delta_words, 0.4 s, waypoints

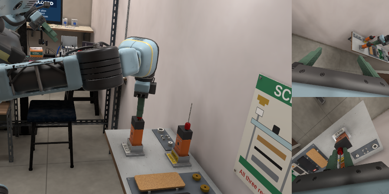R 28 393 916, 1 100 -2, 9 1 100, 18. L -397 237 1314, 76 65 -6, 23 -35 -91, 110. Base. Camera 552, 4 34 94, 99 -12 0

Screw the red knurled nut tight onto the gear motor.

R right 1 down 1 tipaway 1 cw 51 tipright 1 close 8 L right 0 B500500500
